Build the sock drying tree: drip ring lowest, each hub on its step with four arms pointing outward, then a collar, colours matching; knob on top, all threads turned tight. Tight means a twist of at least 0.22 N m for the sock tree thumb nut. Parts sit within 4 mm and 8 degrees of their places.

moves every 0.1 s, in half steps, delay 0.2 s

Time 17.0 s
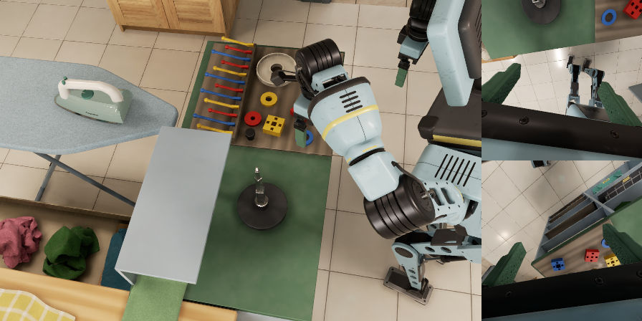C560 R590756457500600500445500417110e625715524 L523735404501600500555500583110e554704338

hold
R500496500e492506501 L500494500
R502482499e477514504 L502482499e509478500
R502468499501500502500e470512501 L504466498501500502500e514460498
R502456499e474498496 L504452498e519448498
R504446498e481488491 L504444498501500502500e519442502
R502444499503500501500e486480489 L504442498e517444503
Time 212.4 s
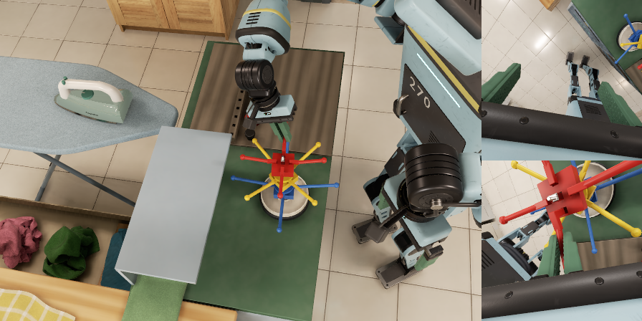C560 R508770417531592475409536521007e516701501 L553705324501600501464500593110e628668322

R500516500
hold
R500504500
hold
hold
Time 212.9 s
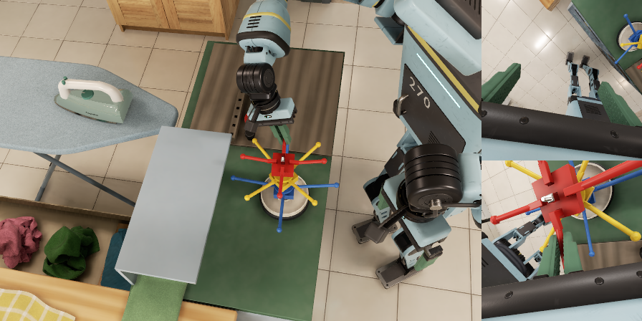C560 R508773417530592476409535520007e516702501 L553705324501600501464500593110e628668322

R501508502500502500500
R502516501
R502518501500502500500
R500514500
R500508500
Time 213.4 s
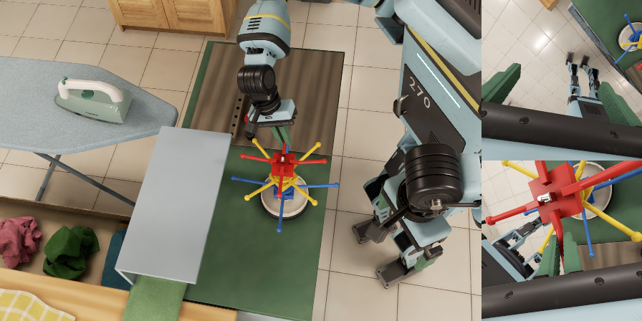C560 R508776417530592475409535521007e516703501 L553705324501600501464500593110e628668322

R500504500
hold
hold
R500500500500500500515
hold
hold
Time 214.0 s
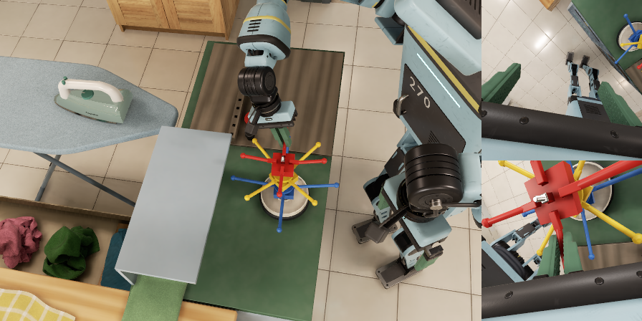C560 R508777417530592475409535521007e515704501 L553705324501600501464500593110e628668322

hold
hold
hold
R493480504
R489456511
R486434518499492504500e514472515
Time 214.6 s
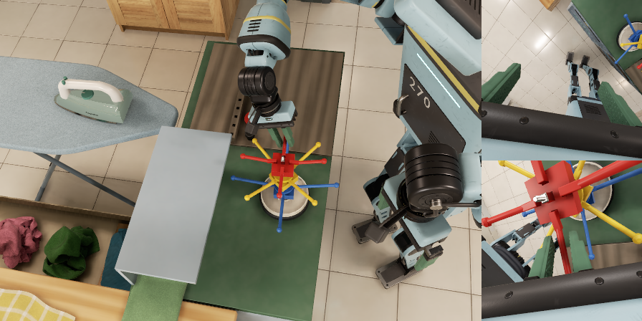C560 R508777417530592475409535521022e515704502 L553705324501600501464500593110e628668322

R485432527498480507540e514476521
R475472559492468510540e508500545
R462530594491458513540e503532572
R456558610487450514529e503550580
R457564607483446513500e509554578
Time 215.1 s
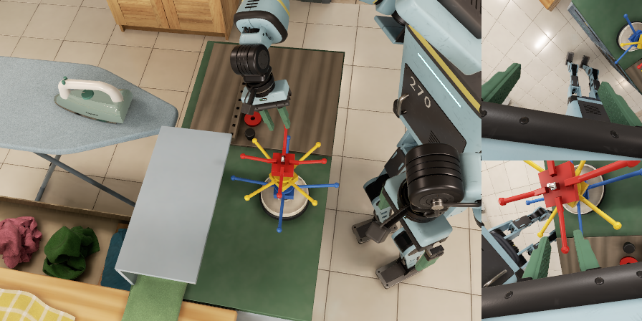C560 R503764425528593476405530507041e518700508 L553705324501600501464499593110e628668322

R460572602480442512500e510558568
R463574597480440512500
R465582593480442510500
R466590586479444506500
R473594574480450503500
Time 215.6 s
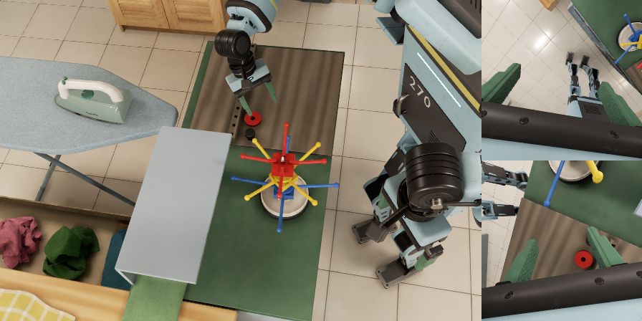C560 R491784456530592475415514450070e521719531 L553705324501600501464500593110e628668322

R481594557482458503500e494550500
R488590539488466501500e490542488
R493580521492476500500e488540480
R496562509494486500500
R499546502
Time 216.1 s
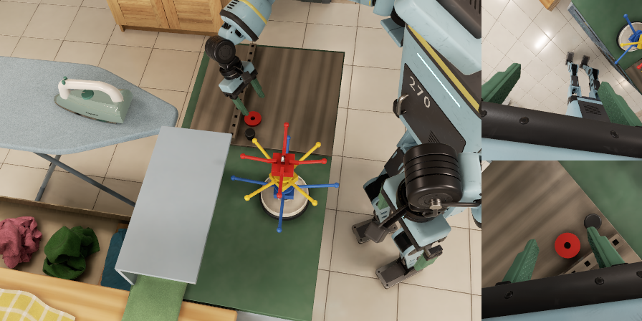C560 R485806471539588474440503420070e520730531 L553705324501600501464500593110e628668322

R501528502
hold
hold
hold
R500514500
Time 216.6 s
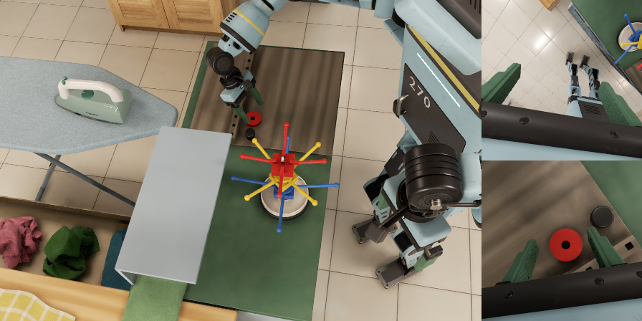C560 R484817473540588474445500417070e519736529 L553705324501600501464500593110e628668322

R499530498500498500500
R499538498
R498534501
R500528500
R500522500
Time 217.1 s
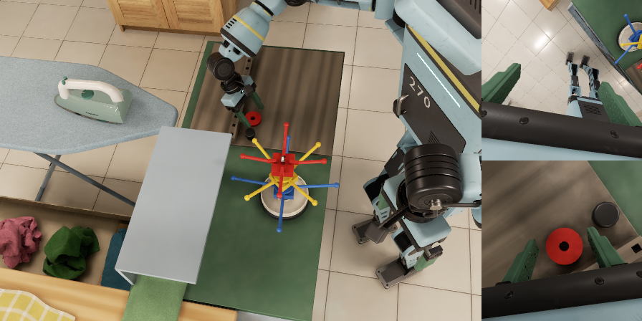C560 R484823472541587474446501416070e518739527 L553705324501600501464500593110e628668322

R500512500
hold
R501504502500500500460
R501502502500500500460
R500504500500500500460
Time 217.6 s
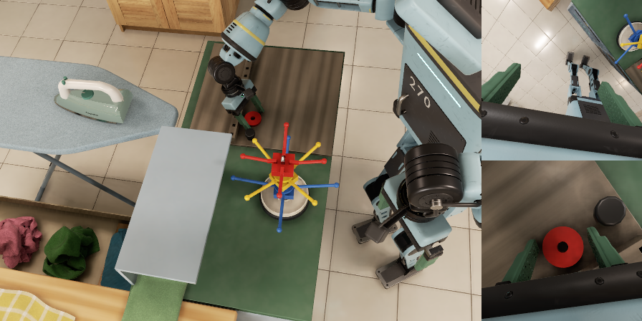C560 R484827472541588474445500416070e518742525 L553705324501600501464500593110e628668322

R500504500500500500460
R502504499502500499490
R502504499502500499490
R502504499500500500490
hold
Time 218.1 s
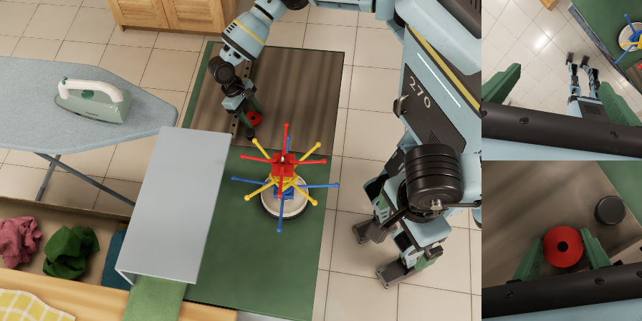C560 R484827472541588474445501416052e518742525 L553705324501600501464500593110e628668322

hold
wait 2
R500480500e499482504
R499454498e501470512
R496428495501504502500e507462519
R497414488500508500500e509458518
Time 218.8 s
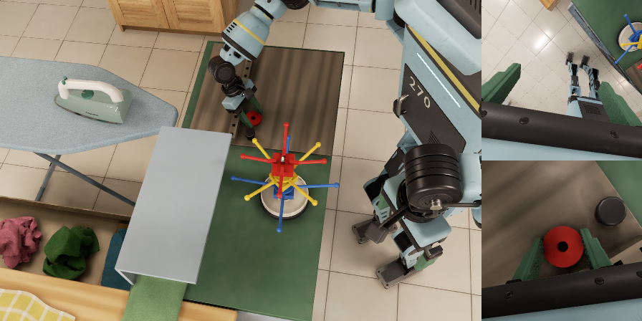C560 R484824472540588474445500416052e518738527 L553705324501600501464500593110e628668322

R494400471500512500500e505454511
R491400453499516498500e499458498
R481404431499522498500e492460479
R477412411500524500500e485462461
R479430400500526500500e479470448
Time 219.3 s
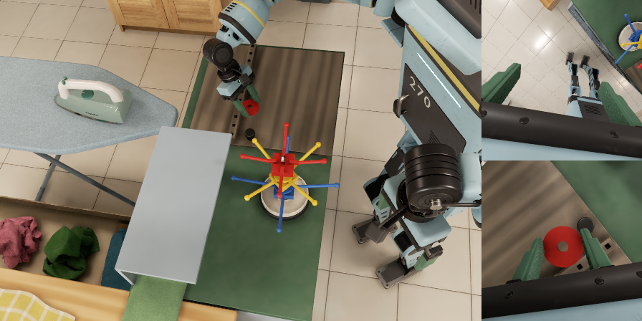C560 R483802467537588471438500422052e519729529 L553705324501600501464500593110e628668322

R480438391498528501500e480472443
R490442389498528501500e485470444
R507442390500528500500e490466449
R527440395500528500500e498460461
R544440403498528501500e504454470
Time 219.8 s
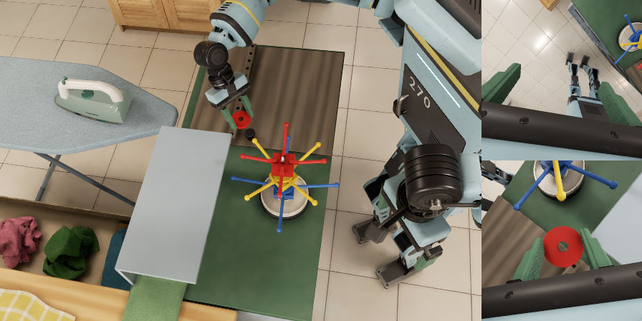C560 R478782439529588462420501440052e514720515 L553705324501600501464500593110e628668322

R561444413498528501500e508450477
R571446420500526500500e511446478
R572458430500520500500e510452476
R568464438500516500500e511456474
R558478449500512500500e511464474
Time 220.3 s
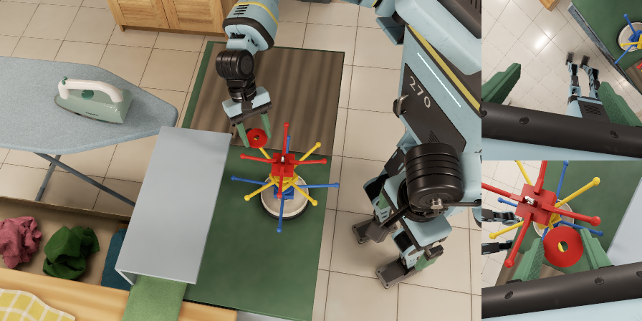C560 R494765412517588456407500464052e516704505 L553705324501600501464500593110e627668322

R547498460499510498500e506478476
R527516476e500494484
R508526492
R500516500498500501500
hold
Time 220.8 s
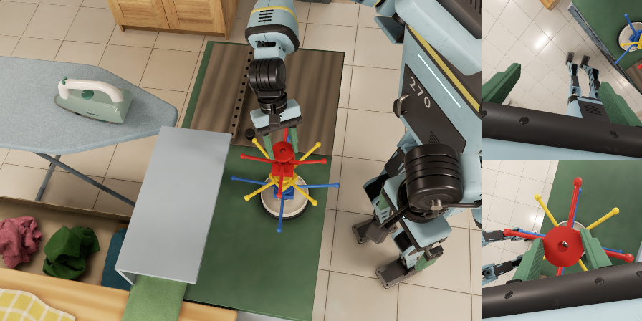C560 R506763401513588455404501473052e517699499 L553705324501600501464500593110e628668322

hold
hold
R498520499502500499500
R496538499
R498538501
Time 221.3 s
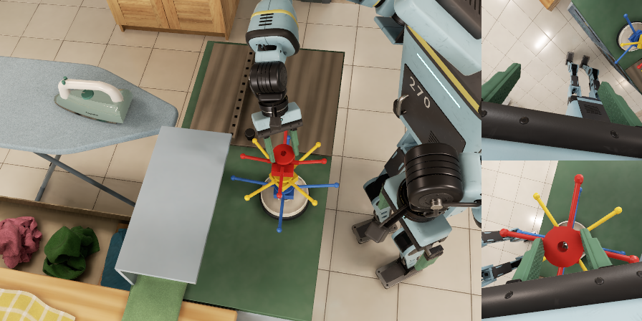C560 R506765401513588454404500473052e517700500 L553705324501600501464500593110e628668322

R500526500
R501514502
R500506500
hold
hold
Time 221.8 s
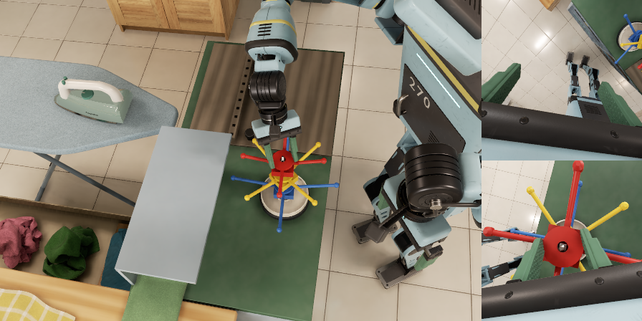C560 R506773401513588455404500473052e515703499 L553705324501600501464500593110e628668322

R500502500502500499516
hold
R498500499501500502500
hold
hold
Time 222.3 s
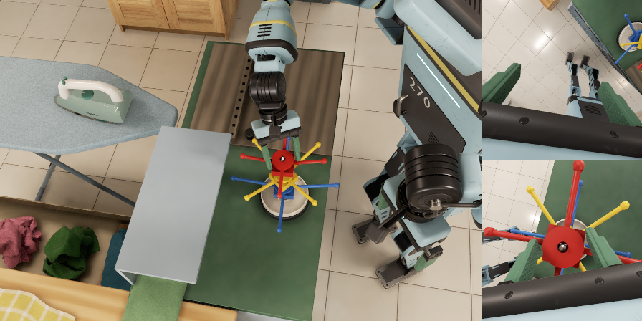C560 R506773401514589455404501473068e515703498 L553705324501600501464500593110e628668322

hold
hold
hold
R499480511
R498456521500498500500
R495434526500490500500
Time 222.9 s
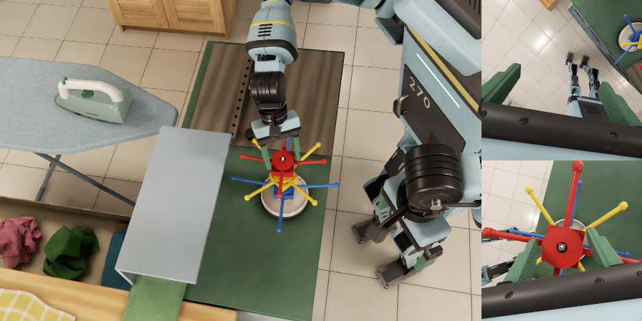C560 R505772402513589456404500473068e516703499 L553705324501600501464500593110e628668322

R492428531504478501487e512482520
R481468557509456504500e503502518
R470518581514436506500
R466550588514426506500
R467550582513424509500
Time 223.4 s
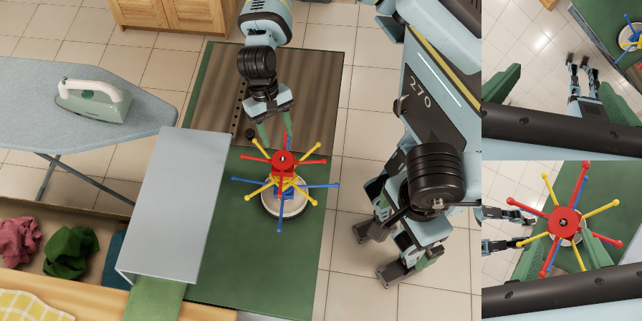C560 R501762415523592467417500444055e517703505 L553705324501600501464500593110e628668322

R471550574512424513500e491526498
R472548570508424514500e494520500
R471548566506424515500e495520505
R470552564507424517500e496520509
R469554560503424518500e498520515
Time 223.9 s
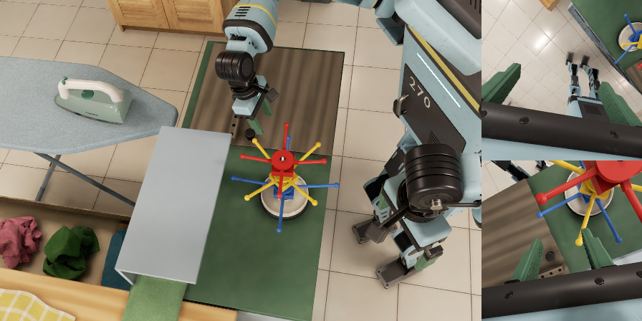C560 R492774435526596493475500403055e514711507 L553705324501600501464500593110e628668322

R470554556500424516500
R471558554498426515500
R472566549496426516500
R473574545492426515500e504532536
R475582538491428513500e505534534
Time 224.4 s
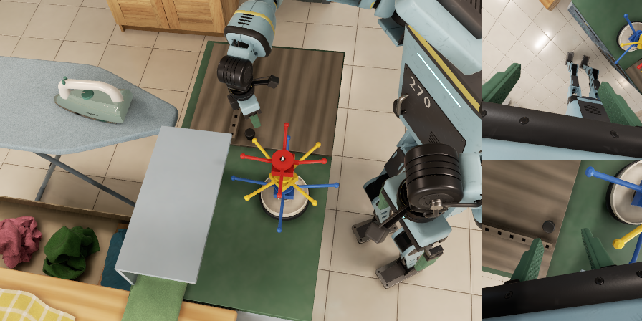C560 R485788449512599506538500408055e514716512 L553705324501600501464500593110e628668322

R483582528492438510500e503536524
R490574515492452508500e502534516
R496564507495472505500
R498546501499488502500
R500526500
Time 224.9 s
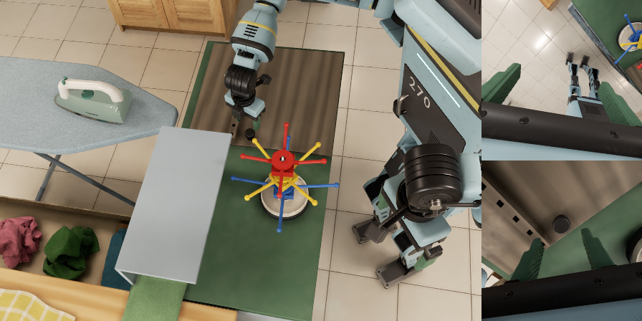C560 R480811457500600501583500444055e515727519 L553705324501600501464500593110e628668322

hold
R500500500
hold
R502502499
R500514500498500501500
R500528500
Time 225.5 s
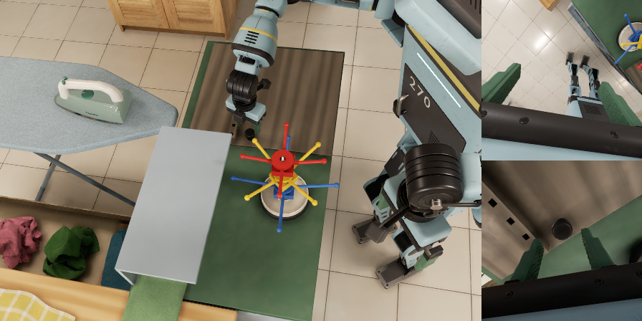C560 R480815457500600501583501445055e515729519 L553705324501600501464500593110e628668322

R500536500
R499538498
R500530500
R500522500
R500512500
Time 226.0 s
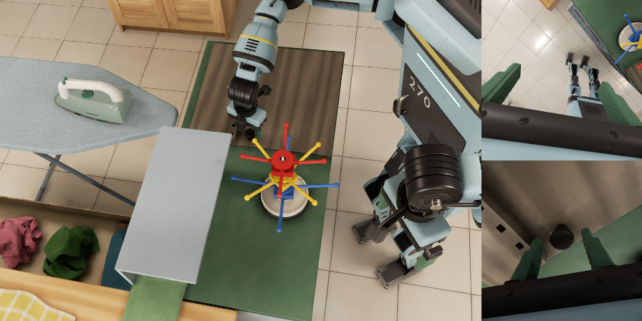C560 R480823457500600500583500445055e514734517 L553705324501600501464500593110e628668322

hold
hold
R500500500499500498460
R500500500499500498460
R500500500500500500460
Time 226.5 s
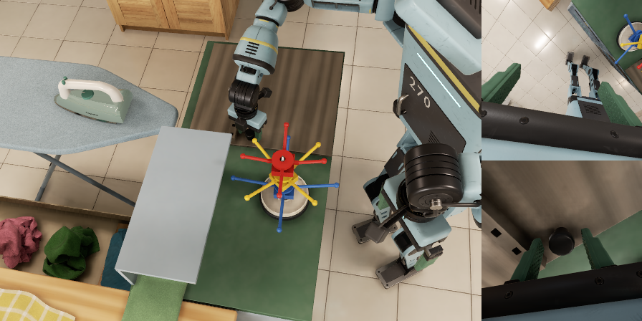C560 R480825457500600500583500445055e514735517 L553705324501600501464500593110e628668322

R500498500500500500461
hold
R500500500
hold
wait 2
R500476500e501482504
